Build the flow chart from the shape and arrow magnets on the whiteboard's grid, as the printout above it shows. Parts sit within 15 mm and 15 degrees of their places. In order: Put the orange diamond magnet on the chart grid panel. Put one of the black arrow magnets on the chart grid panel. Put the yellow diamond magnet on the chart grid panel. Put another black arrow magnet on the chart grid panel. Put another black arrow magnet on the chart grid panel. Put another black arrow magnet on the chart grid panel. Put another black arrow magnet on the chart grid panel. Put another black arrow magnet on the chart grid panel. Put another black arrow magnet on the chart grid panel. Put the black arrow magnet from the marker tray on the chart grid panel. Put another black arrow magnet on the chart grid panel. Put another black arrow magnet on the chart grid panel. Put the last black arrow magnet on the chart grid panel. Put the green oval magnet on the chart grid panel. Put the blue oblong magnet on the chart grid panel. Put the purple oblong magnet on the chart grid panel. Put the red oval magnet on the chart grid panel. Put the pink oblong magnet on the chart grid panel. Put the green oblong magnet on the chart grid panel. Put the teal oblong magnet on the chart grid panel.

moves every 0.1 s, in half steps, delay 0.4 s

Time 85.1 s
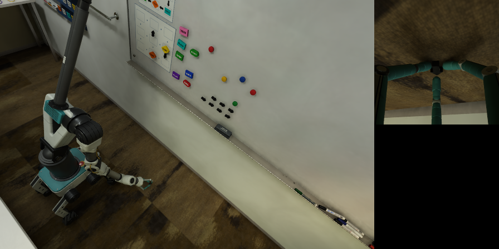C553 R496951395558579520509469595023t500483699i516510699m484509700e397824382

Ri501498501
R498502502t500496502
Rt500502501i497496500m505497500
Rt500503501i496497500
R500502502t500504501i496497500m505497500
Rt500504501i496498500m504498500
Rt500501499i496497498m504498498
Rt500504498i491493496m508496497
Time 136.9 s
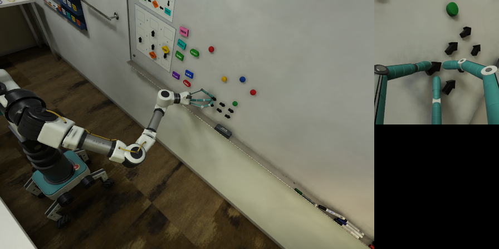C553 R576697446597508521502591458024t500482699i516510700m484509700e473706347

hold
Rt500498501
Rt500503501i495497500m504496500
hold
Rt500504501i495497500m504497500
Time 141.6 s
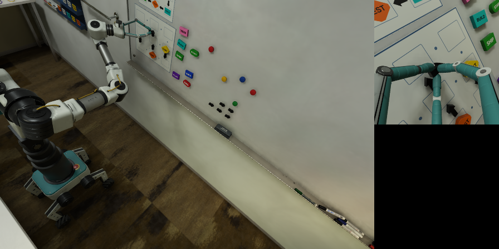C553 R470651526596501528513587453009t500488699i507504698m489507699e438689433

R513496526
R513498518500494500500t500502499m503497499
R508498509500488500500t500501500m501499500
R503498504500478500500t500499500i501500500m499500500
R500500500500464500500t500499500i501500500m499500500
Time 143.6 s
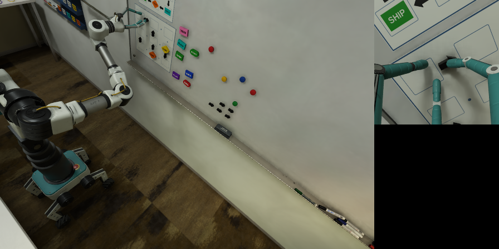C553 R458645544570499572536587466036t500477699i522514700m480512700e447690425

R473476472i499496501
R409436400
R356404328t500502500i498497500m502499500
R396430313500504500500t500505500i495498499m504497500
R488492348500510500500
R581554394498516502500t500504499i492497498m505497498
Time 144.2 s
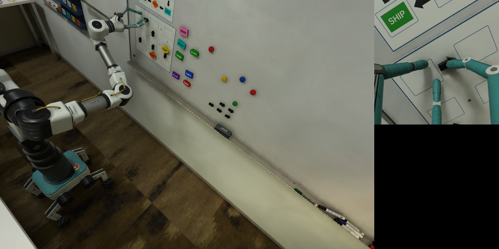C553 R458644544570500572536587465035t500477699i521513700m480512700e447690426

R621578416500518502500t500501500i499500500m501500500
R626580419500520500500e559570394
R622578420500520500500
R623580424500518500500
R625580423500518500500
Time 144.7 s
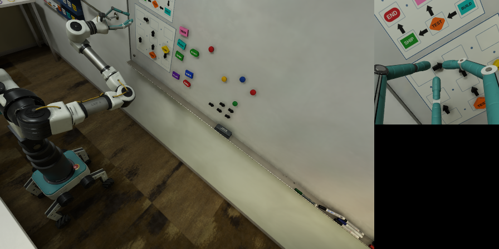C553 R447637515572500570535586464022t500482699i515508699m484509699e453690420

R625580423500518500500
R627580423500518500500
R625578423500518500500
R625580423500518500500
R625578423500518500500
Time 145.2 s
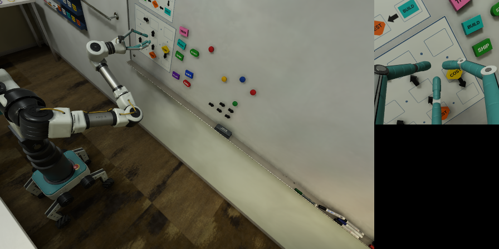C553 R474653499580500560530587460023t500482699i516509699m484509699e464703398

R627578423500518498500
R627578423500518500500
R625580423500518500500
R625580423500518500500
R627580425500518500500
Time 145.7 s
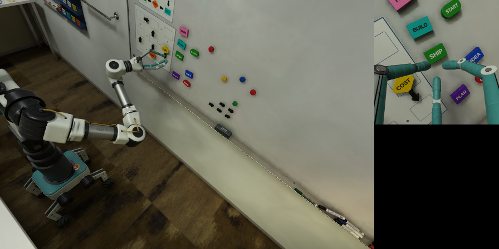C553 R501670483587500550525587457023t500482699i516509699m484509699e470710374

R627578425500518500500
R627578423500518500500
R627578423500518500500
R625578423498516500500
R619574428498516500500
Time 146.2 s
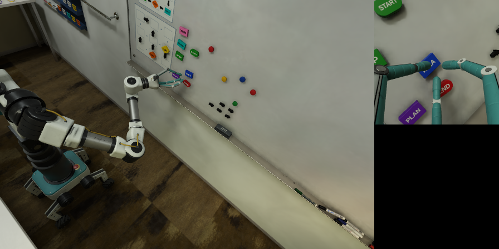C553 R525685469592500540520587455023t500482699i516509699m484509699e471712354

R610566434500514500500
R590554446500512500500
R570542457500510500500
R540524473
R520510486
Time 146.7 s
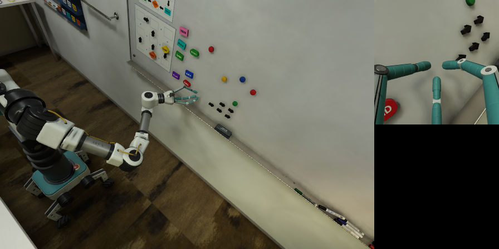C553 R552701454596500529514587453023t500482699i516509699m484509699e471711344

hold
hold
R496496501
hold
hold
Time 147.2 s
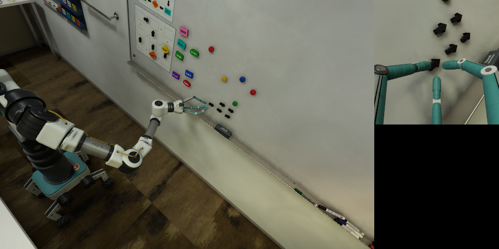C553 R569711444598500522511587451023t500482699i516509699m484509699e470712342

R517498507495500495500
R537498514492500489500
R546498520492500489500
R538498522
R521496517
R510496510
R505496507
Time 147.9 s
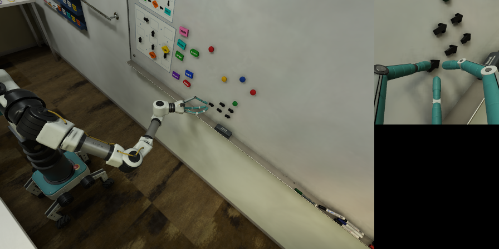C553 R572712444598498521512586450023t500482699i516509699m484509699e470712344

R503496506
hold
Rt500498501m499499500
hold
Rt500503501i496498500m503497500
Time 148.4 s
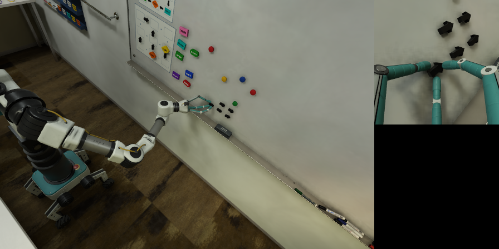C553 R577712448598496521515584448023t500482699i516509699m484510699e471713349

hold
Rt500504500i496498500m503497500
Rt500504500i496498500m503497500
Rt500499500i496498500m499500500
Rt500503499i496498498m504497498
Rt500506498i493496497m508494497
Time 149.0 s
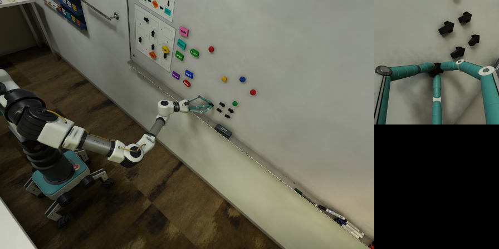C553 R578712448598496521515584448014t500487699i512507699m488508699e471713350

hold
R495498497
R488496490t500506498
R480496479
R470496469i498499499m506495497
R471496471t500504499i502501501m504495498
R478496479m504494498
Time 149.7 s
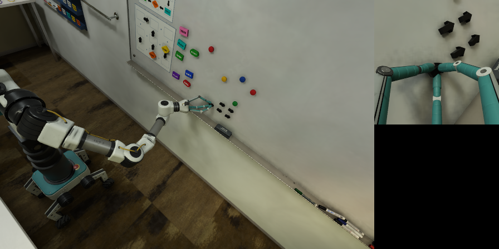C553 R578712448598496521515584448009t500489699i508505699m490507699e471713350

hold
hold
hold
hold
R475484510
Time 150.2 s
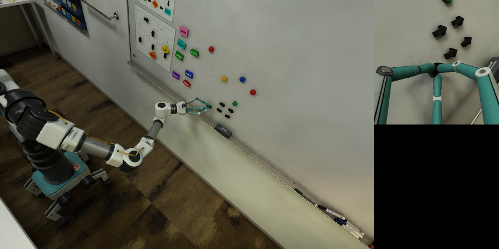C553 R573712443598496522515584448008t500489699i507504698m490507699e470712344

R452468525
R417444549500498500500m503493498
R394426567500498502500e504500536
R380416582502498502500e506502556
R378412590502498502500i501501500m504495498
R379412596
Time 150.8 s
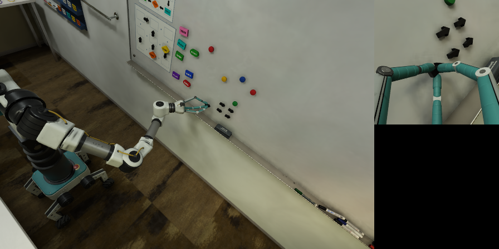C553 R569709445598496522515584448008t500489699i507504698m490507699e470712344

R381410598500496502500i498499499m504496498
R379410598
R381410598502496502500
R381412598i501500500m504495498
R381410598502496500500
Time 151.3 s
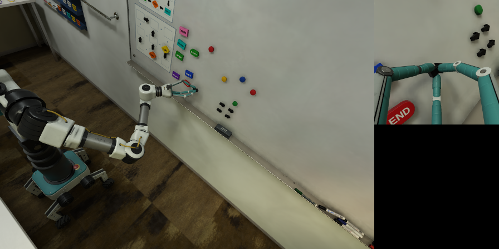C553 R546693462597497523515585449009t500489699i508505698m489507699e471713355

R381410598
R381410596502496502500i499499500
R381412598
R381412598502496502500
R383410600i500501500
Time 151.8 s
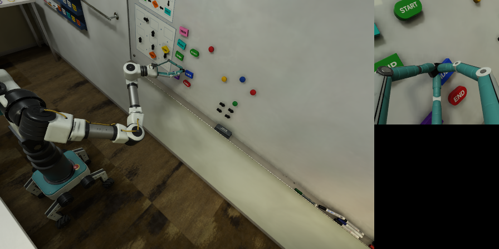C553 R522676481597498525515585450009t500489699i508504698m489507699e468712379

R386412601500496502500
R396416601500496502500
R409424597500496502500i499499499
R429436583
R451450567
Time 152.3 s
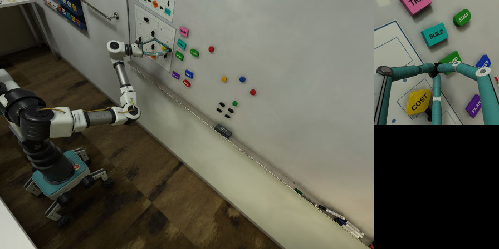C553 R499659501596499527515586452009t500489699i507504698m489507699e459704406

R478470550502496500500i501500501
R501484540
R513494528500496500500
R513496518500494500500t500503499i499499500m503496499
R508498509500488500500t500501500i499500500m501499500
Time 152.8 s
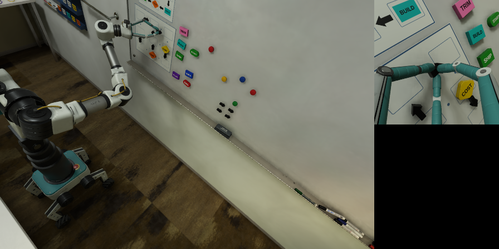C553 R483646519596500529515586452008t500489699i507504697m489507699e446692426

R505498503500478500500t500499500i500500499m500501500
R500502502500464500500i501500500m499500500
R496502501500454500500t500498500i501500500m498500499
R492502501500446500500t500497500i501500501
R489502504500444498500t500494500i504502501m495503500
